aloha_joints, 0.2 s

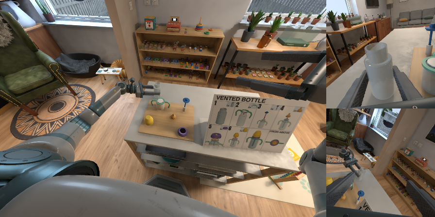R joints 47 37 5 143 -99 91 3, 511 -181 434, 62 71 -32, 78 -56 27, 128. L joints 32 40 -30 80 -69 49 -69, 729 223 61, 47 -83 -30, -87 -50 0, 59. Torso joints 683. Base. Camera 129 20 622, 61 16 -78, 25 -97 0
[0.551, 0.697, -0.524, 1.390, -1.209, 0.854, -1.209, 0.46, 0.816, 0.642, 0.081, 2.490, -1.733, 1.589, 0.060, 1.00, 0.683, 0.000, 0.000, 0.000]

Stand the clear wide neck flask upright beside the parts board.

[0.545, 0.690, -0.521, 1.379, -1.206, 0.854, -1.224, 0.38, 0.816, 0.642, 0.082, 2.490, -1.732, 1.589, 0.060, 1.00, 0.683, 0.000, 0.000, 0.000]
